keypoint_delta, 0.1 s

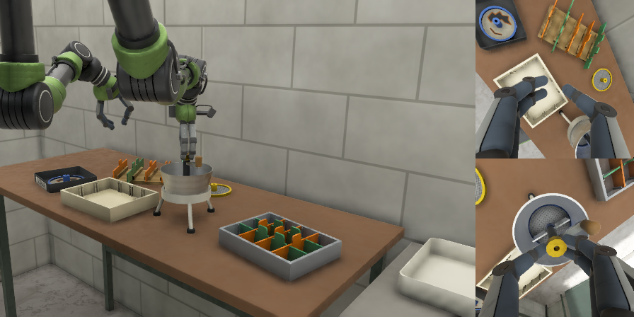R -137 301 1210, 3 99 -13, 28 -14 -95, 20, tips 0 -19 144, 12 20 146, -12 18 146. L -369 245 1365, 8 92 37, 95 -19 26, 22, tips 0 20 145, 12 -19 147, -12 -19 147. Base. Camera 497, 1 25 97, 100 -3 0

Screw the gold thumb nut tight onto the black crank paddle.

R503499500504499488488503511t500503499i500498499m500498499 L500500500504499501496501498t500500500i500500500m500499500 B500500500
